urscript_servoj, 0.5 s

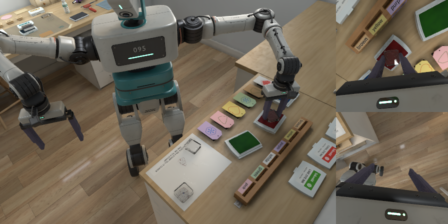R joints -22 118 28 116 -65 82 -143, 373 -346 166, 0 0 -100, 0 -100 0, 128. L joints 79 89 -84 102 89 -86 9, 372 502 37, 0 1 -100, -7 -100 -1, 51. Torso joints 298. Base. Camera 972 -34 834, -68 10 -73, 22 97 -8
servoj([-0.3796, 2.0644, 0.4905, 2.0332, -1.1329, 1.4260, -2.4984]) # right
rq_move(0) # right
servoj([1.3843, 1.5474, -1.4636, 1.7809, 1.5454, -1.4952, 0.1657]) # left
rq_move(153) # left
set_torso([0.298])
set_base([0.000, 0.000, 0.0000])

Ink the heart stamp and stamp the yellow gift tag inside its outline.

servoj([-0.3790, 2.0649, 0.4910, 2.0330, -1.1320, 1.4268, -2.4985]) # right
servoj([1.4121, 1.5820, -1.4172, 1.8708, 1.5708, -1.5637, 0.1355]) # left
rq_move(174) # left
set_base([0.000, 0.000, -0.0002])
